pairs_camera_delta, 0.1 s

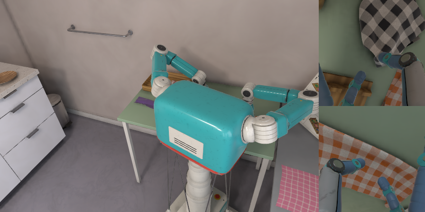R 510 77 1457, 11 76 64, -75 -36 56, 32, tips 0 -23 123, 94 0 110, 0 22 123, -96 0 108. L 312 -53 1646, 33 57 76, 64 -72 27, 32, tips 0 22 123, 96 0 108, 0 -23 123, -95 0 110. Base. Camera 1095, -9 -78 -62

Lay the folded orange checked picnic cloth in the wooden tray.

R: grip=+1 thumb thumb_x=+0 thumb_y=+0 thumb_z=+0 index index_x=+2 index_y=+0 index_z=-2 middle middle_x=+0 middle_y=+0 middle_z=+0 ring ring_x=+0 ring_y=+0 ring_z=+0 | L: position x=+3 y=-11 z=-10 rotation rx=-0.3 ry=-1.5 rz=-2.1 grip=+1 thumb thumb_x=+0 thumb_y=+0 thumb_z=+0 index index_x=+0 index_y=+0 index_z=+0 middle middle_x=+0 middle_y=+0 middle_z=+0 ring ring_x=-1 ring_y=+0 ring_z=-1 | base forward=+0 left=+0 turn_left=+0.0
